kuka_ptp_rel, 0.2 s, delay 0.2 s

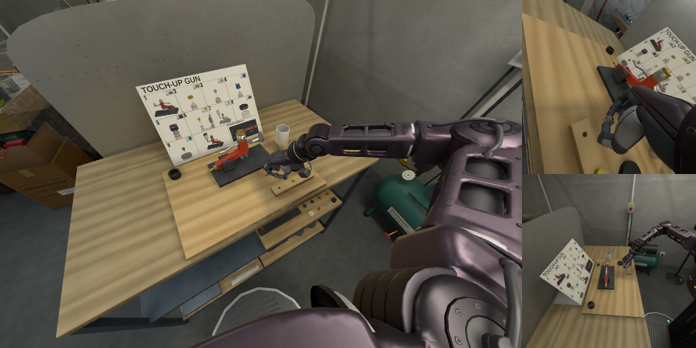R joints 99 67 -115 117 83 -37 3, 453 -186 930, 0 0 -100, 67 74 0, 5, tips 15 26 90, 15 50 91, 5 38 53, -9 35 48, -18 35 43. Torso joints 666. Base. Camera 123 -27 1382, 61 -20 -77, -31 -95 0

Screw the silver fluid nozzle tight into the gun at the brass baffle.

PTP_REL {A1 -0.34, A2 -6.29, A3 5.15, A4 -10.11, A5 10.84, A6 -6.68, A7 -13.46}
GRIP(0.0)
